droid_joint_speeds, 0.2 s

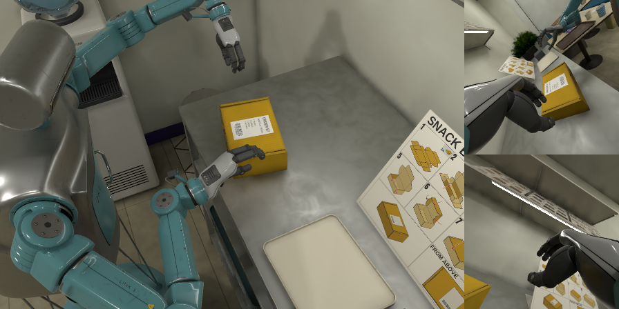R joints 69 43 -83 136 143 77 -79, 529 -76 1027, 84 34 -43, 49 -10 87, 39, tips 15 20 124, 21 74 125, 4 74 126. L joints 95 55 -63 70 117 -86 -56, 570 313 1027, 4 -13 -99, -27 95 -14, 35, tips 15 -22 124, 21 -71 125, 4 -72 126. Torso joints 229. Base. Camera 392 -746 1788, 9 68 -73, 97 -22 -8

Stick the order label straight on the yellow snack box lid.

done
